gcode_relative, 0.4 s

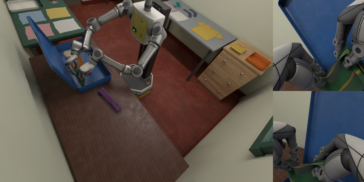R 825 91 939, 9 66 -74, 91 24 33, 0, tips 17 43 134, 25 59 135, 7 60 135, -11 45 63. L 806 162 939, 38 10 -92, -89 -23 -39, 0, tips 17 -40 136, 26 -54 136, 8 -54 137, -11 -47 60. Base. Camera 920 849 1776, -42 -35 -84, -79 60 14

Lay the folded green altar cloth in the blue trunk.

T1 G91 G1 X-1.6 Y-0.1 Z-20.4 A-0.5 B1.1 C0.0 S0.0
T2 G91 G1 X-0.8 Y0.6 Z-20.6 A0.0 B0.2 C0.6 S0.0
